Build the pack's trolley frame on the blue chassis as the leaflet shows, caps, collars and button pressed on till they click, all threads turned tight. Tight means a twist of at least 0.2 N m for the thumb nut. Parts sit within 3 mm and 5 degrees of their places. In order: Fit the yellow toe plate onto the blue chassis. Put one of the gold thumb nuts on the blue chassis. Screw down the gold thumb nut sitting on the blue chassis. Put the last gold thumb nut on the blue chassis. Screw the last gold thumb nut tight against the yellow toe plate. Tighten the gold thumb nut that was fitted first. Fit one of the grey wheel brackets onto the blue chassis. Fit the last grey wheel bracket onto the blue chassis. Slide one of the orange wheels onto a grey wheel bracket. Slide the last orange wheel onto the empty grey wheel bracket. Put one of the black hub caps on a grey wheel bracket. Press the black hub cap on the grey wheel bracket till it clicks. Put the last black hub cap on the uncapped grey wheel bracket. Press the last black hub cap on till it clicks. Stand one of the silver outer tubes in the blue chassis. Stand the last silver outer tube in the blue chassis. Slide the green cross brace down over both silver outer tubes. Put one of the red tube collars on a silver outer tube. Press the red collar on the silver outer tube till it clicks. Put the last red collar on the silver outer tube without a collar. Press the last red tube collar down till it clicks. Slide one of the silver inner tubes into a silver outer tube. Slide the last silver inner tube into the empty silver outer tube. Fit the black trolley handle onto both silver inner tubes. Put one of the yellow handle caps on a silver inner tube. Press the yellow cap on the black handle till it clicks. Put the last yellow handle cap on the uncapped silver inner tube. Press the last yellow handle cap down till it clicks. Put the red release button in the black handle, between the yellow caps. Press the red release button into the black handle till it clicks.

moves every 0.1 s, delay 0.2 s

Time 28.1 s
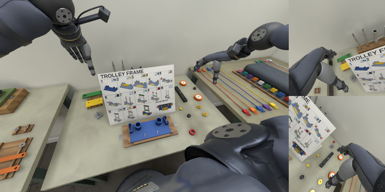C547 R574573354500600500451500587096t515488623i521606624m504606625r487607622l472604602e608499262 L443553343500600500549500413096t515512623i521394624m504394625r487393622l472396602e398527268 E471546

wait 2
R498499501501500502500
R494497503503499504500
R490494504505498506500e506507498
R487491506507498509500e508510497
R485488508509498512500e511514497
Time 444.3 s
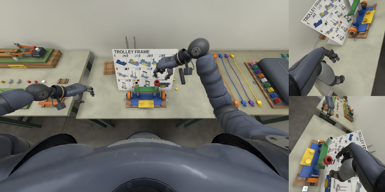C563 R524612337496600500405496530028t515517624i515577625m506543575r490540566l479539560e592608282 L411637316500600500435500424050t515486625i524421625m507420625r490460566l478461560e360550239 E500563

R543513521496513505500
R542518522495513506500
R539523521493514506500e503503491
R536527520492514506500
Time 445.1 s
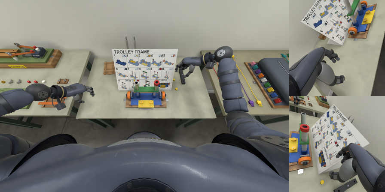C563 R558627355476596489425489565031t515515624i515578625m506543575r490540566l479539560e600608273 L411637316500600500435500424050t515486625i524421625m507420625r490460566l478461560e360550239 E500563

R507530524490513504500
R498529524490512505500
R492524520491510505500
R489518515493508504500
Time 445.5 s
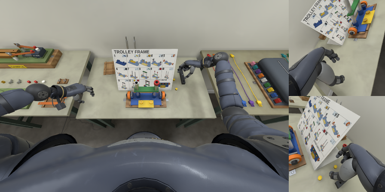C563 R565639363467592481437493578031t515515624i515578625m506543575r490540566l479539560e596607279 L411637316500600500435500424050t515486625i524421625m507420625r490460566l478461560e360550239 E500563

R492510509496505502500
hold
R500500501
R500500500
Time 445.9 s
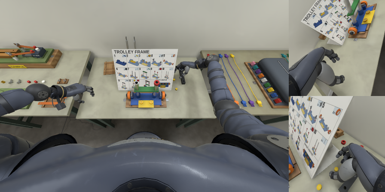C563 R561648371457587475449500586031t515515624i515578625m506543575r490540566l479539560e590606285 L411637316500600500435500424050t515486625i524421625m507420625r490460566l478461560e360550239 E500563

hold
B505500500
B517500500
B532500500
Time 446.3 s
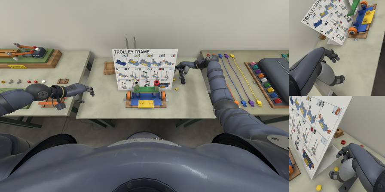C563 R561649372457587475450500586031t515515624i515578625m506543575r490540566l479539560e589606286 L411637316500600500435500424050t515486625i524421625m507420625r490460566l478461560e360550239 E500563

B544500500
B553500500
B557500500
B557500500
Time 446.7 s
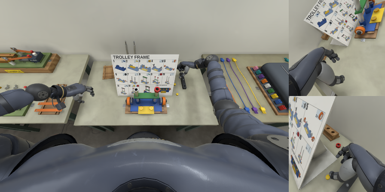C563 R561649372457587475450500586031t515515624i515578625m506543575r490540566l479539560e589607283 L411637316500600500435500424050t515486625i524421625m507420625r490460566l478461560e360550236 E500563

B553500500
B544500500
B532500500
B517500500
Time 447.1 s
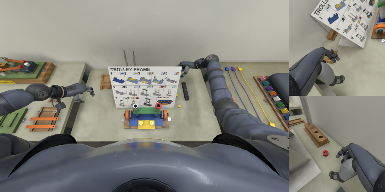C563 R561649371457587475450500586031t515515624i515578625m506543575r490540566l479539560e589606285 L411637316500600500435500424050t515486625i524421625m507420625r490460566l478461560e360550238 E500563

hold
hold
hold
hold
